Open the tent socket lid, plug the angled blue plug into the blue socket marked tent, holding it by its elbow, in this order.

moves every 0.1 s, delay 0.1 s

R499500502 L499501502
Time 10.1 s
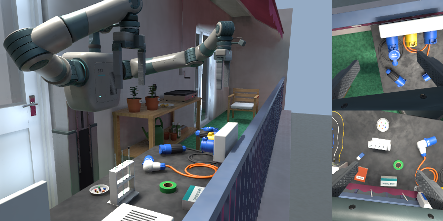C510 R469520472500600500543500590128e401491437 L566529555500600500457500410128e539492630

R499498502 L499499502
R499493501e503493501 L499494502e499492496
R500486501e503485501 L499486501e499485496
R499477502e504477501 L499477501e499476496
R499470502e504471501 L499469502e499470496
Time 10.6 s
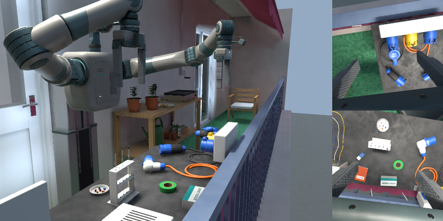C510 R469517472500600500544500590128e401487437 L566526555500600500457500410128e539488630

R499467502e504468501 L499467502e499468496
R499467502e504468501 L499467502e499467496
R500468502e504468501 L499468502e499468496
R500470502e504469501 L499470502e499469497
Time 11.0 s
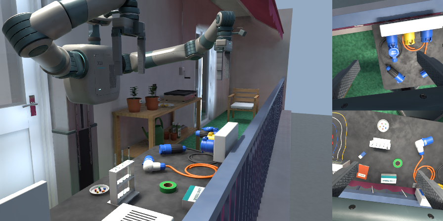C510 R469507472500600500544500590128e402477437 L566516555500600500457500410128e538478630

R500471502e503470501 L499471502e499470497
R499472502e503471501 L499473502e499471497
R499473502e503472501 L499474502e499472497
R499474502e503473501 L499474502e499473496
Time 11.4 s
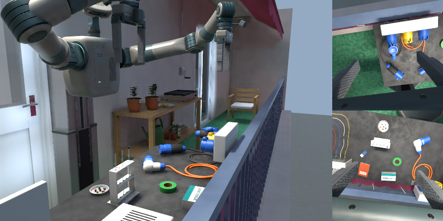C510 R469498472500600500544500590128e402470437 L566508555500600500457500410128e538471630

R499476502e503475500 L499476502e499474496
R499476502e503475500 L499476501e499474496
R499476502e503474500 L499477501e500474497
R499480502e502476500 L499480502e500476498
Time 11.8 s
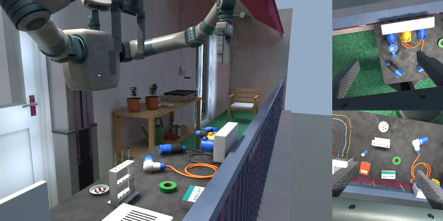C510 R469489472500600500543500590128e402460437 L566498555500600500457500410128e538461630

R499487502e502483500 L499487502
hold
R500498501
hold
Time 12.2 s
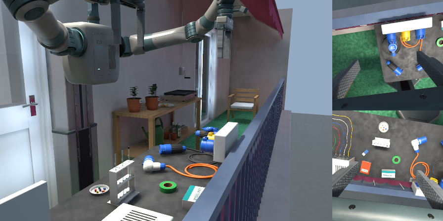C510 R469485472500600500543500590128e401456437 L566494555500600500457500410128e539457630

hold
hold
hold
R499511508501502499477e496497500 L491509502498502499460e501498507
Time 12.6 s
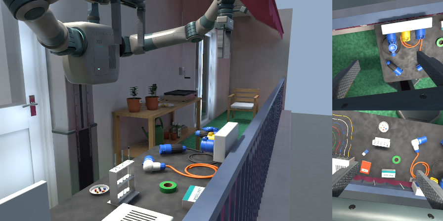C510 R469485472500600500544500590128e401456437 L566494555500600500457500410128e539457630

R499524514502503498500e489495499 L482519501497504498460e502496517
R500542522505506497500e484500497 L470533501495507497463e504501527
R500554528506507496500e485511496 L461543501494508496500e506511530
R501562531508509496500e489521495 L455550501493510496500
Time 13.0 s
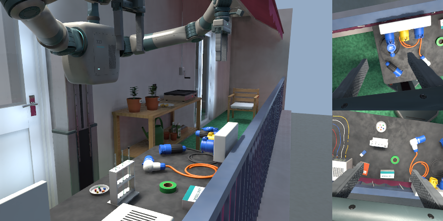C510 R469493476502600503547496588105e397456436 L561500554503600497452499412080e540457638

R501566533509509495500e490528495 L452553500492511496500
R502566533509510495500e493534495 L452554499492511496500
R501566533509510495500 L451553499492511496500
R501566534509510495500 L450553500492511496500e503539516
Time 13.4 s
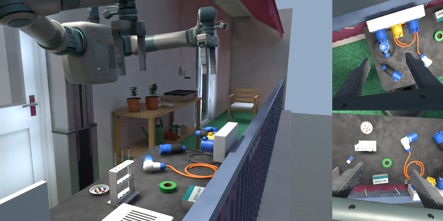C510 R470511484507599510554488583105e394463435 L548515554507599490444495417080e541464645

R501566534509510494500 L450553501492511496500
R501566534509510494500 L451553501492512496500
R501566533510511494500 L452552501492512496500
R502566532510511494500 L452553501492512496500
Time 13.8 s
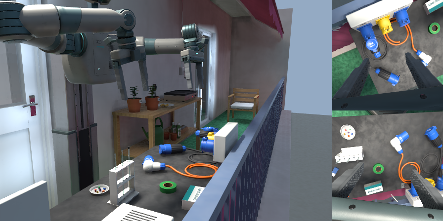C510 R470532494514597519562477575105e392474434 L533532553511598480434492425080e542476650

R502566532510512494500e494533501 L452553501492512496500
R502566531510512494500 L452553500492512495500
R502566531511513494500 L452553500491513495500
R502567529512513493500 L452554500491513495500
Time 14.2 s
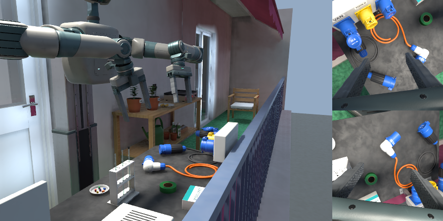C510 R471553504522594527569466563105e390485434 L518548553512595471424490436080e541489651

R503567527513514492500 L452554500490514494500
R503567524513516492500 L453554500490514494500
R503565521514517491500 L453554499490515494500
R503555515513516492500e483535509 L454555498489515493500e481552509
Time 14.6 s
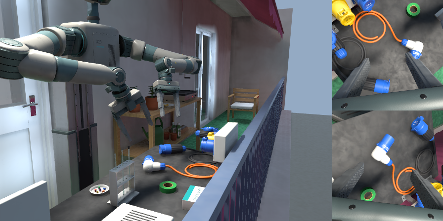C510 R472577514535586536575451544105e385502436 L501568553513590458414490451080e536510653

R502542510510513493500 L455556497488516493500
R502525504506508495500 L458556496487517492500
R501513502 L462555495487519492500
R501505501501502499500 L468552493487519492500
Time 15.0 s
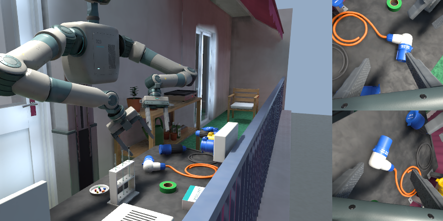C510 R473589517545580540577442528105e381509438 L489583551512584447407491465080e531523655

R500502501 L474547491487519492500e480530518
L483539491488517492500e486520515
L490529493490514493500
L496518496493509495500
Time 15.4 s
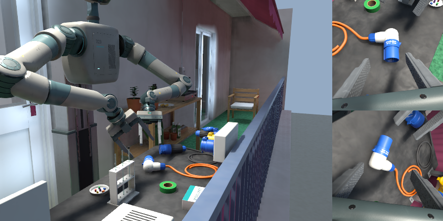C510 R473590517547579540577442526105e380510439 L479600548506574433401498489080e523536662

hold
hold
hold
hold
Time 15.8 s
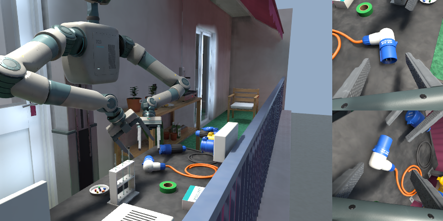C510 R473590517547579540577442526105e380510439 L478603547504570429400500494080e522537663

hold
hold
R499500502
hold
R499501502
R499501502
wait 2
L499509496501500501491
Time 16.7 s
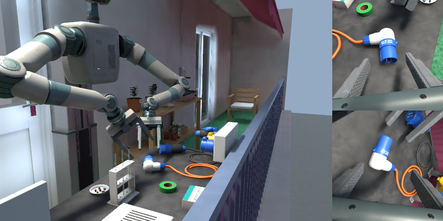C510 R473590517547579540577442526105e380510439 L478603547504570429400500494080e522537663

L499518491
L499527484501500502500
L500531481501500502500
L500529481
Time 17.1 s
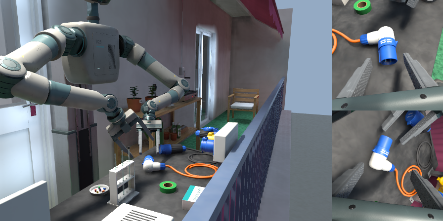C510 R473590517547579540577442526105e380510439 L478610543503571430400498494071e520540659

L500523484
L500516488
L500511493e500501488
L500506496e501499492
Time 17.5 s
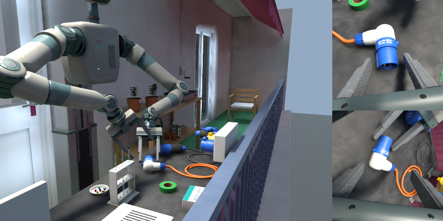C510 R473590517547579540577442526105e380510439 L479616538502572430400498494071e518543655

hold
hold
L500501501500500500460
L500501502500500500460
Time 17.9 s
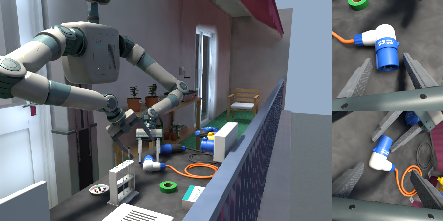C510 R473590517547579540577442526105e380510439 L479617537502572430400498494069e518543654

L500501502500500500460
L500501501500500500460
L500500501500500500490
L500494501500501500490
L500488501500503500490
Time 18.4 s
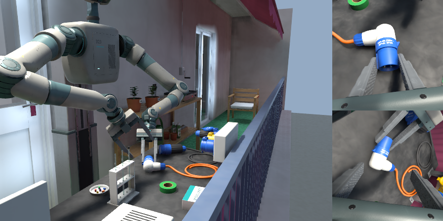C510 R473590517547579540577442526105e380510439 L479617537502572430400498494046e518543654

L501483501500508500500
L502481500500514500500
L504481500500519500500
L507482500499521500500
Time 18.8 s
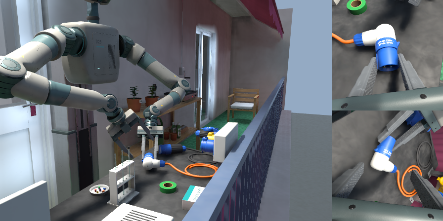C510 R473590517547579540577442526105e380510439 L479612537498572431400498501046e522538653

L510484501499521500500
L512486501499521500500
L512488501500518500500
L512491501500515500500
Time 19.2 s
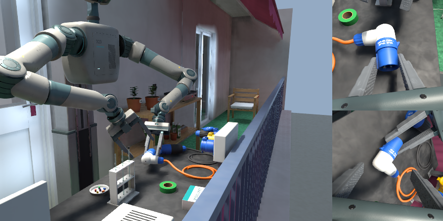C510 R473590517547579540577442526105e380510439 L482607537480572433404498527046e534517646

L509495501
hold
hold
L500499501499501499500
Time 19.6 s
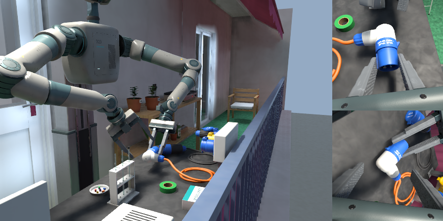C510 R473590517547579540577442526105e380510439 L485605537473572436407497536046e537509641

hold
hold
R506511505501499500475
R513522509502499500500
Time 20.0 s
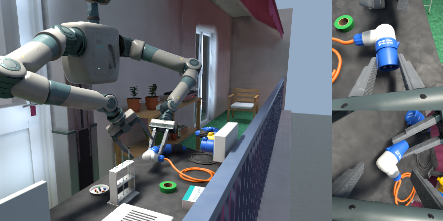C510 R473590517547579540577442526105e381510439 L485605537473572436407498537046e537508641

R521534515503498500500
R525540519503498500500
R523538519
R518532517
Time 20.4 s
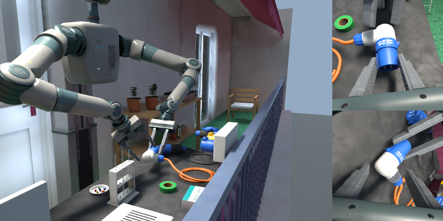C510 R478599520546578543576441526080e387516441 L485605537473572436407498537046e537508641

R512523513
R507515509 L499500501
R504509505
hold
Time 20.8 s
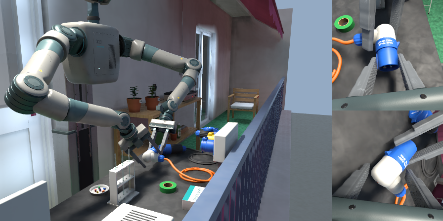C510 R484608525545578544576441526080e393524445 L485605537473572436407498537046e537509641

hold
R500501502500500500460
R499500501500500500460e505495498
R499500501500500500460e505495498
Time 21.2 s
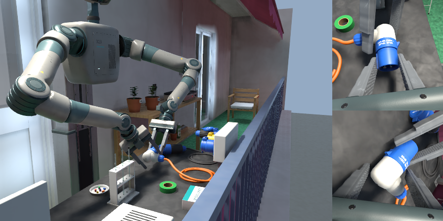C510 R484608525546578544576441526072e394524445 L485605537473572436407498537046e537509641

R499500501500500500490e504496498
R499500501500501501490
R500500501500501501490
R500500501
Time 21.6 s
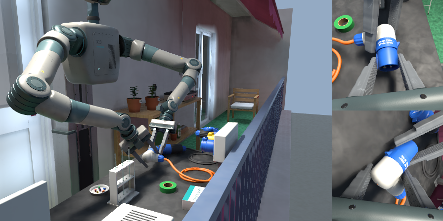C510 R484608525546577544576440526064e394524445 L485605537473572436407497537046e537508641

hold
R500501501500500500500
hold
hold
R499500501 L500500501499500499500
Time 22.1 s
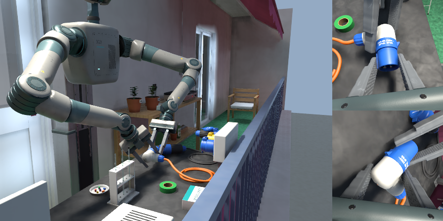C510 R484608525546577544576440526064e394524445 L485605537473572436407497537046e537508641

hold
hold
L500501501499500500517
hold
hold
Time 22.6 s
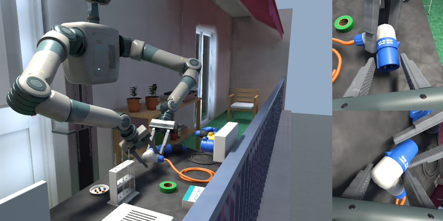C510 R484608525545578544576441526064e394524445 L485605537473572436407497537063e537509641

hold
L501495505500500499518
L503486511500499500500
L507477515502495500500
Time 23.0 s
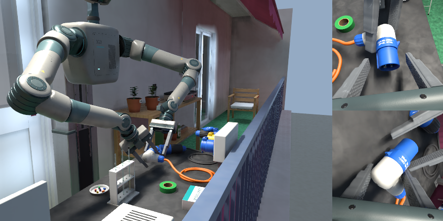C510 R484608525545578544576441526064e394524445 L485603538473572436407498537081e537508642

L509473517505489502500e507477518
L510470514507483503500e506479516
L511470512509479503500
R500499501502502501500 L512470508509478503500
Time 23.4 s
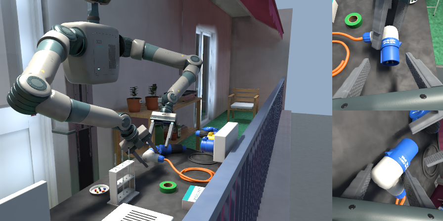C510 R484608526545578544576441526064e394523445 L489594542481575437403494522081e539502648

R501496502506504502500 L513470504510477503500
R502492503511507503500 L514470501509477504500
R503489503516510504500 L515472498510477504500
R503487504519512505500 L517473495509478503500
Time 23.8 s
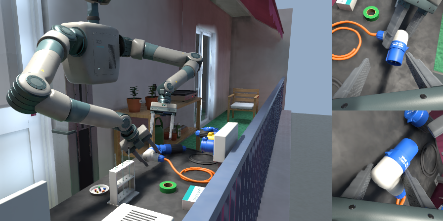C510 R485607526545575547579441519064e394523445 L493586543492581441401489499081e539499649

R503486505521513505500 L519475492510478503500
R504486505522514505500 L520478489510478503500e503476473
R504488505522514506500 L523480486510477503500e502474469
R505488505522514506500 L524483484509477503500e500476467
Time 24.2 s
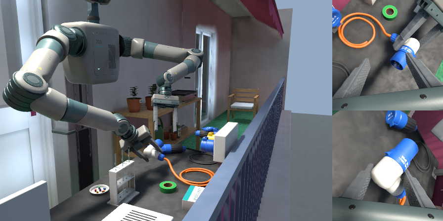C510 R486603527548566557583445494064e393521443 L499578540502586450405487473081e540493643

R506489505522513506500 L526485481509477503500
R506490504521514506500 L528489480509477503500
R506490504522514506500 L529491478509478503500
R506491504522514506500 L530495477510478503500
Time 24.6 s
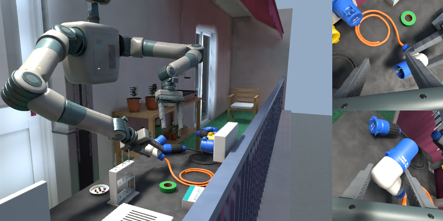C510 R488599529553555564584455470064e392520443 L508573534511591460415488449081e540487632

R506492505522514506500 L531498477509478503500e492488461
R507492505522514506500 L533501477509477503500
R507493505523514506500 L534504477509477503500
R508494505523514506500 L534506479509477503500
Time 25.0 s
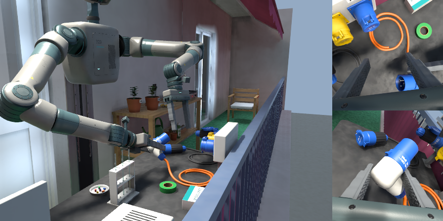C510 R490596530560542568580472446064e381532449 L519573525516596476433492426081e537483618

R507495505523514506500 L533508480509477503500
R507496504521513506500 L530510484508479503500
R506498504519512505500 L525510488507482503500
R505499503514509504500 L518508493505487502500
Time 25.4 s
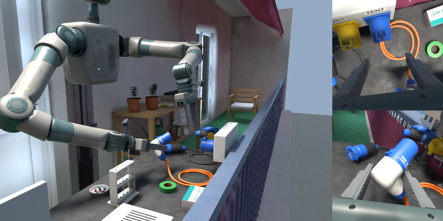C510 R493594530568530567572491431064e375542456 L530575519516598489453498412081e533486607

hold
hold
hold
R499501502
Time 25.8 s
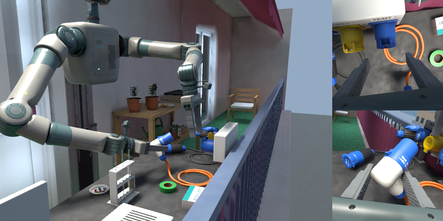C510 R494594531570527566569496428064e373545458 L532576518515599493459500409081e532487604

hold
R499501501502500501500
hold
hold
L500501502
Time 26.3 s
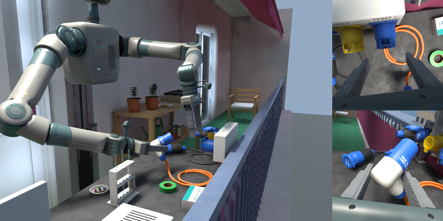C510 R494594531570526566569497428064e373545459 L532576518516598492459500409081e532487604

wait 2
L504509500500501500492
L509518497e495509491
L513529495501502500500
L514535494
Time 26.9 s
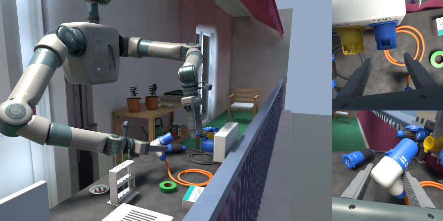C510 R494594531570526566569497428064e372545459 L534580518515599493458500409073e531489603

L511535496
L508530498500501499500
R499500502 L504521499
L502515500
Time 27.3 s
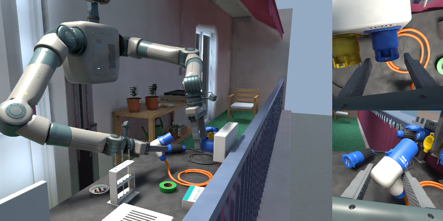C510 R494594531570526566569497428064e372545459 L537589516515599493457501410073e529494601

hold
hold
hold
L500501502499500500460
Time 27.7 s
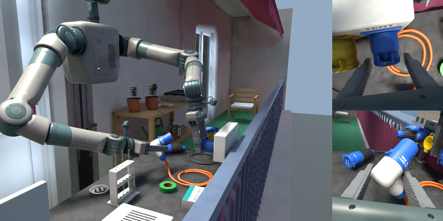C510 R494594531570526566569497428064e372545459 L538593515516599493456501410073e528497600

L500500502499500500460
L500500502500500500460
L500500502500500500460
L500500502500500500490
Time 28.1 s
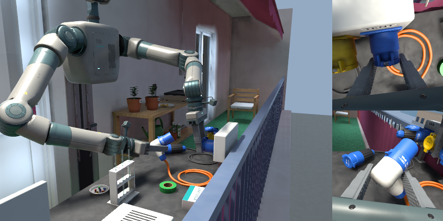C510 R494594531570526566569497428064e372545459 L538593515516598493456500410050e528497601

L500500502500500500490
L500500502500500500490
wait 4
R500501502502501502500 L498499503
R501501503503502503500 L497499504
R502500503505504505500 L494497505
R503500504507505506500 L492496506
R505499504509506507500 L489494507
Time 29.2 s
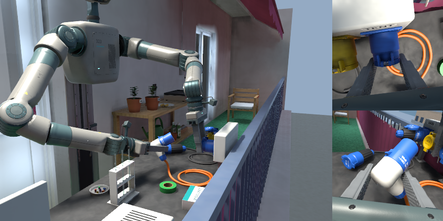C510 R494594531571526565568499427064e373545459 L538593515516598493456500410050e529497601

R506499505510507508500 L489492507
R508499505511508509500 L490490507e503490501
R509499505511508510500 L491489506
R511499505511508510500 L492487506
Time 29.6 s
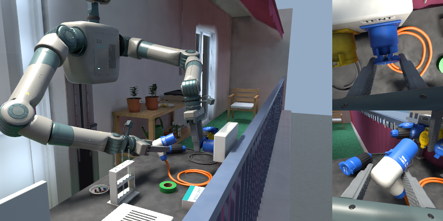C510 R496594532573526563562511422064e374545459 L535592517515599493456500410051e529496602

R512498505511507510500 L493486505
R514498504512508510500 L495485505
R515498503512508509500 L496485504
R516499503512508509500 L497484503
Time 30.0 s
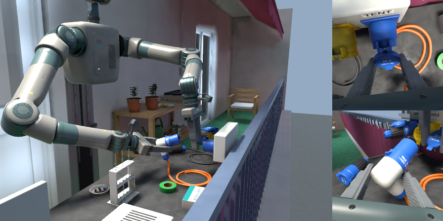C510 R501593533576527559553527419064e379544458 L533589518515599493456500410051e530493603

R517499502512508509500 L498480503
R518499502512508510500 L499479502
R519498501512508510500 L501480502
R520498500511508510500 L502484501
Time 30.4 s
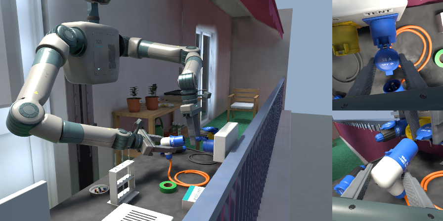C510 R506592533578528556544539419064e383544458 L532585518515599493456500410051e531491604

R522498498511508509500 L502487501
R523498497511508509500
R523498496511507508500
R524497495510506507500
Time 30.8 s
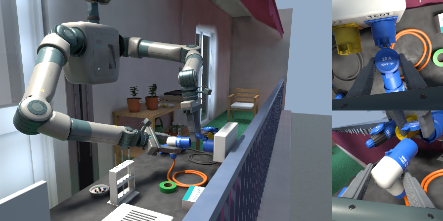C510 R514591531580530552531553421064e392542456 L532582518515599493456500410051e531489604

R523497494507505505500
R521497494505503503500
R518497495
hold
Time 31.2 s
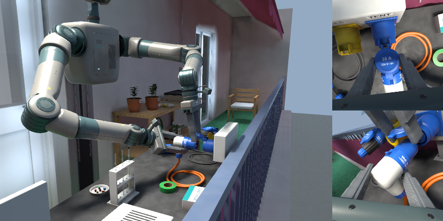C510 R520591529581531550524560423064e397540456 L532582518515599493456500410050e531489604

hold
R502500501
hold
hold
hold
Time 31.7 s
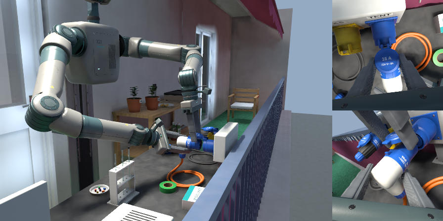C510 R523590528581531550524560424064e400539456 L532582518515599493456500410050e531489604

R504501500499503499500
R508501498498504499500
R510501498498504500500
R509501498
R507501499
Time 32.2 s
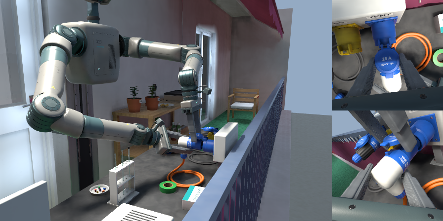C510 R526591527582532547521559422064e402539456 L532582518515599493456500410050e531489604

R505500499
R505500499
R506499499
R507500498
